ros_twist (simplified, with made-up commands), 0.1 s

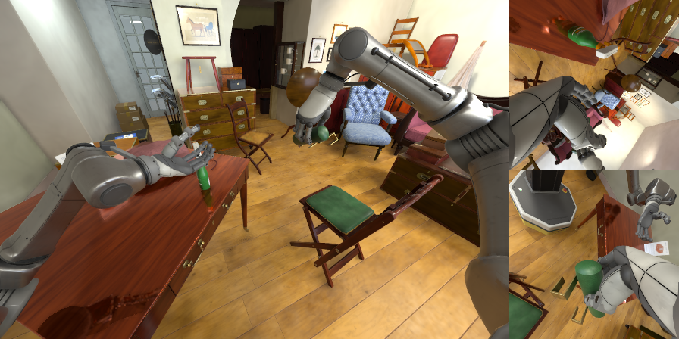R 629 -276 934, 38 -25 -89, -34 86 -38, 28, tips 15 26 134, 27 70 135, 6 72 136, -11 66 131. L 604 71 960, 53 -71 45, -49 17 85, 67, tips 12 -9 133, 24 -93 136, 7 -93 135, -11 -93 131. Base. Head -9 34. Camera 143 -14 1159, 81 -12 -57, -15 -99 0

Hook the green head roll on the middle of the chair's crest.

right_twist: {linear: {x: -0.016, y: -0.168, z: -0.064}, angular: {x: -0.51, y: 0.06, z: -0.56}}
right_gripper: {position: 0.013}
right_thumb: {thumb_x: 0.000, thumb_y: 0.000, thumb_z: 0.000}
right_index: {index_x: 0.000, index_y: 0.000, index_z: 0.000}
right_middle: {middle_x: 0.000, middle_y: 0.000, middle_z: 0.000}
right_ring: {ring_x: 0.000, ring_y: 0.000, ring_z: 0.000}
left_twist: {linear: {x: 0.000, y: 0.000, z: 0.000}, angular: {x: 0.00, y: 0.00, z: 0.00}}
left_gripper: {position: 0.067}
left_thumb: {thumb_x: 0.000, thumb_y: 0.000, thumb_z: 0.000}
left_index: {index_x: 0.000, index_y: 0.000, index_z: 0.000}
left_middle: {middle_x: 0.000, middle_y: 0.000, middle_z: 0.000}
left_ring: {ring_x: 0.000, ring_y: 0.000, ring_z: 0.000}
cmd_vel: {linear: {x: 0.000, y: 0.000}, angular: {z: 0.00}}
head: {pan: 0.00, tilt: 0.00}
